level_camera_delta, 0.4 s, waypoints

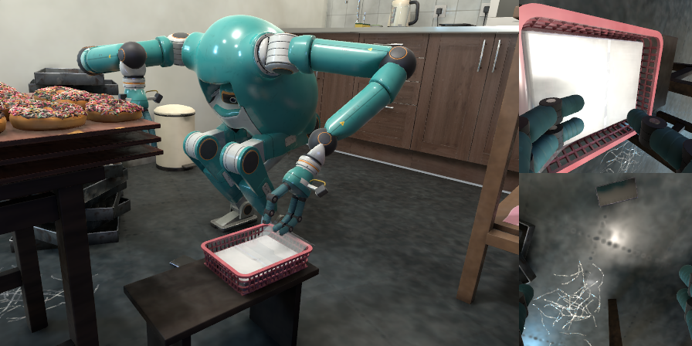R -344 258 1080, 0 100 0, 72 0 -70, 126, tips 0 -75 146, 12 74 147, -12 74 147. L 54 388 830, -49 77 -42, -59 -64 -49, 38, tips 0 28 146, 12 -27 147, -12 -27 147. Camera 722, 1 30 95, 100 -4 0

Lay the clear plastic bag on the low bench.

R500500500 L564493553486501517512t500506500i500494499m500494499
